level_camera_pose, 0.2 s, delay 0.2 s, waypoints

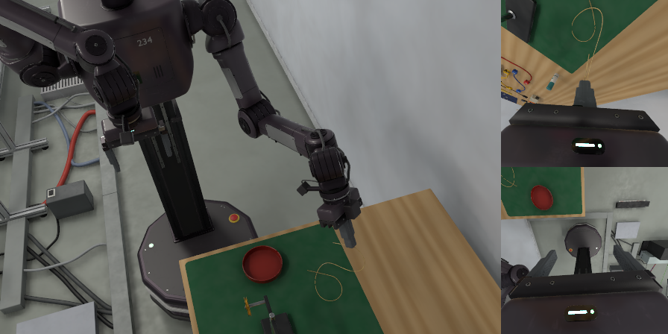R -327 787 761, 0 100 0, -95 0 -32, 110. L 138 1001 644, 23 88 -42, 64 19 75, 0. Camera 1985, -7 74 67, 100 10 0
R418697440500600500405500468110 L535750411523588458564519575000

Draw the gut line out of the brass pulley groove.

L526758408519592466577508564000
